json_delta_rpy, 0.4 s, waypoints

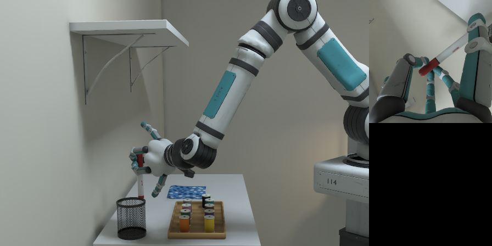R 445 -494 1154, 2 -97 -23, 100 2 2, 16, tips 0 -18 146, 101 -33 138, 7 12 146, -8 13 145, -101 -33 139. Camera 1167 538 1410, -65 -75 -12, -75 66 -2

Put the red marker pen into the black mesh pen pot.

{"arm": {"position": {"x": 32.3, "y": 37.6, "z": -2.0}, "rotation": {"roll": -1.6, "pitch": 1.0, "yaw": 10.5}, "grip": 0.00, "thumb": {"thumb_x": 0.0, "thumb_y": 3.4, "thumb_z": -1.9}, "index": {"index_x": -0.1, "index_y": -0.1, "index_z": 0.1}, "middle": {"middle_x": -1.1, "middle_y": -3.2, "middle_z": -1.7}, "ring": {"ring_x": 0.3, "ring_y": -1.5, "ring_z": -0.4}, "little": {"little_x": -0.1, "little_y": -0.1, "little_z": -0.1}}}
